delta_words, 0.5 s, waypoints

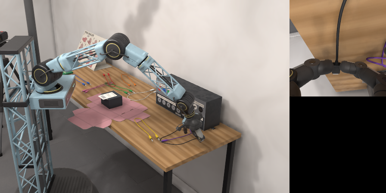R 306 1062 1728, 32 93 19, -38 -6 92, 10, tips 0 -20 158, 30 97 175, 0 14 161, -30 98 175. Base. Camera 1112, 0 42 91, 100 0 0

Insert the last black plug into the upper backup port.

R left 2 up 60 away 6 ccw 2 close 10t500510495i500498501m500484491r500497501 B500500500
